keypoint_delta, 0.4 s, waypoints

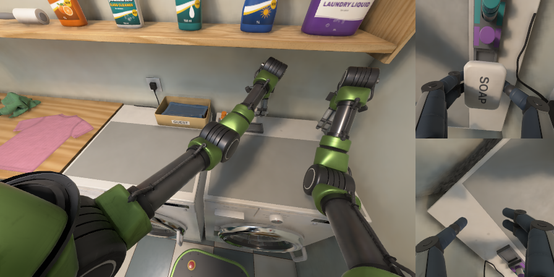R 518 444 514, 0 100 0, -66 0 -75, 62, tips 0 -40 145, 12 39 146, -12 39 146. L 258 460 628, 3 100 -3, 15 2 99, 45, tips 0 31 144, 12 -31 146, -12 -31 147. Base. Camera 583, 0 73 69, 100 0 0

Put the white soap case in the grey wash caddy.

R500500500503500503497500496t500500500i500500500m500500500 L499536499498500486502501514t500484496i500513497m500513497 B500500500
